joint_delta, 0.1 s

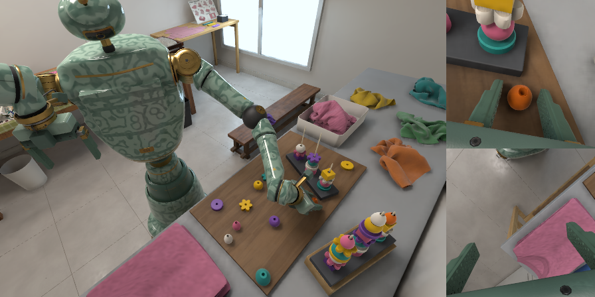R joints 127 32 -97 110 -98 110 -139, 398 -106 370, 0 0 -100, 0 100 0, 110. L joints 51 45 -55 59 51 -106 -36, 502 587 32, -6 73 -68, 100 8 0, 44. Torso joints 345. Base. Camera 867 227 733, -72 10 -68, 22 97 -9

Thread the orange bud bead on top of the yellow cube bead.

L498500499501498504501500 B500500500
